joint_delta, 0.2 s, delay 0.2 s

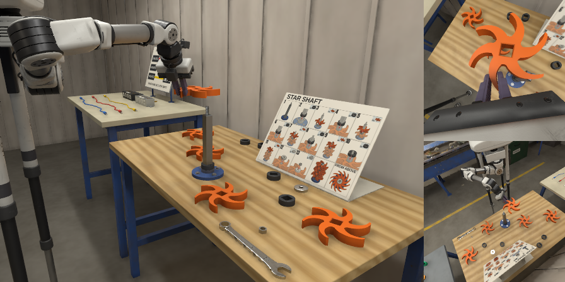R joints 85 106 -77 120 -59 63 -23, 675 -49 295, 29 45 -84, 85 -53 1, 15. Torso joints 630. Base. Camera 471 -1142 446, 26 92 -29, 96 -28 0

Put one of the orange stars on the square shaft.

R557528473504452448612485 B500500500
